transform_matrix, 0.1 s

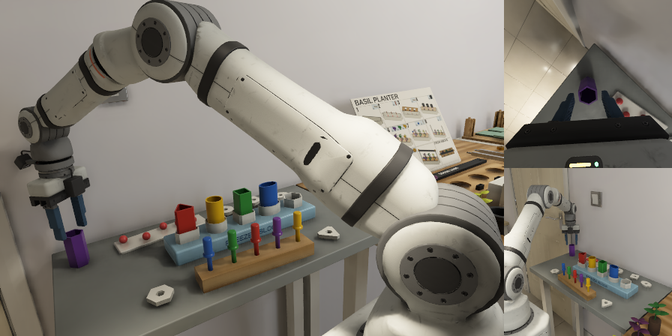R 670 299 90, 0 0 -100, 65 -76 0, 51. Base. Camera -94 346 409, 79 -54 -31, -58 -81 -6
matrix: 0.758 0.652 0.000 0.670 0.652 -0.758 -0.003 0.299 -0.002 0.003 -1.000 0.090; gripper: 0.051
base: 0.000 0.000 0.000

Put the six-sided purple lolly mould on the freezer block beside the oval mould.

matrix: 0.758 0.652 0.001 0.669 0.652 -0.758 -0.003 0.300 -0.002 0.003 -1.000 0.073
